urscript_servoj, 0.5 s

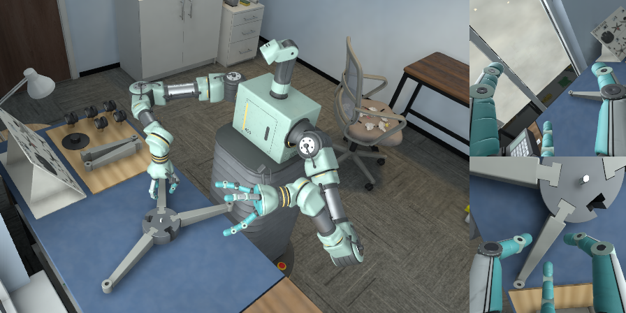R joints 83 34 -87 112 116 -104 145, 455 -114 89, 3 8 -100, 82 -57 -2, 58, tips 0 -37 147, 32 19 147, -32 19 147. L joints 24 54 7 144 -144 70 -85, 477 250 366, 88 -47 -8, -47 -88 -4, 142, tips 0 82 147, 71 -41 147, -71 -41 147. Torso joints 339. Base. Camera 992 732 1172, -55 -51 -66, -75 65 12
servoj([1.4413, 0.5992, -1.5186, 1.9577, 2.0244, -1.8237, 2.5353]) # right
rq_move(151) # right
set_thumb([0.000, -0.037, 0.147]) # right
set_index([0.032, 0.019, 0.147]) # right
set_middle([-0.032, 0.019, 0.147]) # right
servoj([0.4211, 0.9344, 0.1286, 2.5187, -2.5060, 1.2295, -1.4790]) # left
rq_move(0) # left
set_thumb([0.000, 0.082, 0.147]) # left
set_index([0.071, -0.041, 0.147]) # left
set_middle([-0.071, -0.041, 0.147]) # left
set_torso([0.339])
set_base([0.000, 0.000, 0.0000])

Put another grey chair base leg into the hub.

servoj([1.4481, 0.7801, -1.5278, 2.0589, 1.9062, -1.7998, 2.6288]) # right
rq_move(154) # right
set_middle([-0.031, 0.018, 0.147]) # right
servoj([0.4220, 0.9348, 0.1281, 2.5198, -2.5068, 1.2307, -1.4780]) # left
set_base([0.000, 0.000, -0.0001])
